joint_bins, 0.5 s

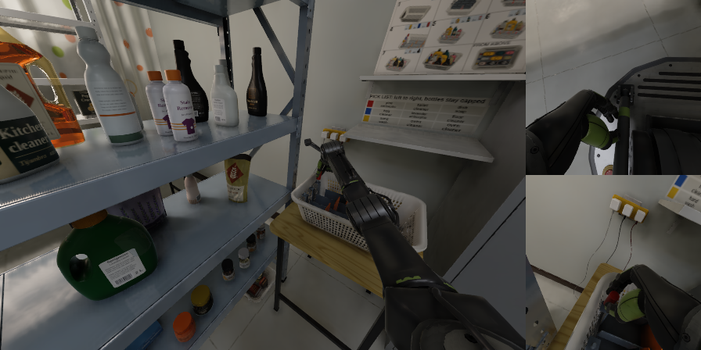R joints 72 44 -24 36 19 -64 51, 634 -650 882, 30 3 -95, 37 -92 9, 12, tips 14 33 124, 24 59 125, 7 62 125, -10 43 56, -22 42 51. L joints -35 8 -7 72 17 -25 35, 61 180 319, -30 -48 -82, -73 -43 52, 17, tips 15 -30 124, 23 -62 125, 6 -63 125, -10 -41 66, -21 -39 60. Torso joints 290. Base. Head -29 29. Camera 100 -46 1286, 77 -42 -48, -48 -88 0

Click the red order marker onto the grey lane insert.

131 127 129 121 130 128 124 1 128 128 128 128 128 128 128 128 128 128 128 128 128 128 128 128 128 128 128 128 128 128 46 128 128 128 128 128 128 128 128 128 128 128 128 128 128 128 128 128 128 128 128 128
